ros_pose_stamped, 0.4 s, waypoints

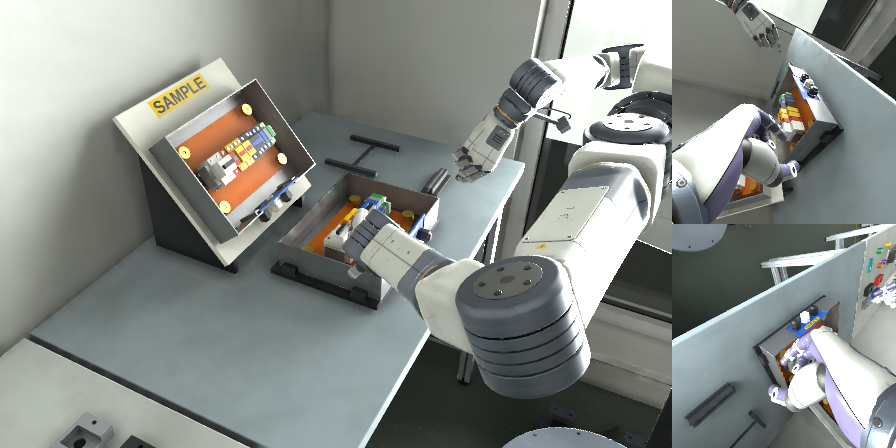R 453 -59 143, 69 -15 -70, -29 84 -46, 20, tips 15 22 124, 15 72 125, 6 43 74, -10 40 66, -22 39 59. L 401 327 153, 53 0 -85, -24 96 -15, 20, tips 15 -23 124, 15 -72 125, 7 -44 74, -10 -40 66, -21 -39 60. Base. Camera -140 972 837, 55 -60 -59, -73 -68 0
right_pose: {position: {x: 0.4532, y: -0.0595, z: 0.1434}, orientation: {x: -0.227, y: 0.895, z: -0.171, w: 0.344}}
right_gripper: {position: 0.0203}
right_thumb: {thumb_x: 0.0155, thumb_y: 0.0222, thumb_z: 0.1240}
right_index: {index_x: 0.0150, index_y: 0.0718, index_z: 0.1255}
right_middle: {middle_x: 0.0062, middle_y: 0.0432, middle_z: 0.0742}
right_ring: {ring_x: -0.0098, ring_y: 0.0399, ring_z: 0.0660}
right_little: {little_x: -0.0216, little_y: 0.0390, little_z: 0.0595}
left_pose: {position: {x: 0.4009, y: 0.3268, z: 0.1526}, orientation: {x: -0.139, y: 0.952, z: -0.042, w: 0.272}}
left_gripper: {position: 0.0200}
left_thumb: {thumb_x: 0.0154, thumb_y: -0.0226, thumb_z: 0.1241}
left_index: {index_x: 0.0149, index_y: -0.0716, index_z: 0.1250}
left_middle: {middle_x: 0.0066, middle_y: -0.0436, middle_z: 0.0740}
left_ring: {ring_x: -0.0096, ring_y: -0.0404, ring_z: 0.0659}
left_little: {little_x: -0.0209, little_y: -0.0394, little_z: 0.0596}
base: {forward: 0.0000, left: 0.0000, turn_left: 0.000}

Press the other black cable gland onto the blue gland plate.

right_pose: {position: {x: 0.4640, y: -0.0996, z: 0.1513}, orientation: {x: -0.227, y: 0.895, z: -0.172, w: 0.343}}
right_gripper: {position: 0.0202}
right_thumb: {thumb_x: 0.0153, thumb_y: 0.0221, thumb_z: 0.1240}
right_index: {index_x: 0.0149, index_y: 0.0716, index_z: 0.1255}
right_middle: {middle_x: 0.0061, middle_y: 0.0434, middle_z: 0.0745}
right_ring: {ring_x: -0.0099, ring_y: 0.0399, ring_z: 0.0655}
right_little: {little_x: -0.0214, little_y: 0.0390, little_z: 0.0595}
left_pose: {position: {x: 0.4008, y: 0.3271, z: 0.1524}, orientation: {x: -0.139, y: 0.952, z: -0.041, w: 0.271}}
left_gripper: {position: 0.0202}
left_thumb: {thumb_x: 0.0153, thumb_y: -0.0227, thumb_z: 0.1241}
left_index: {index_x: 0.0157, index_y: -0.0721, index_z: 0.1251}
left_middle: {middle_x: 0.0065, middle_y: -0.0439, middle_z: 0.0735}
left_ring: {ring_x: -0.0097, ring_y: -0.0404, ring_z: 0.0661}
left_little: {little_x: -0.0214, little_y: -0.0394, little_z: 0.0594}
base: {forward: -0.0001, left: 0.0000, turn_left: 0.000}
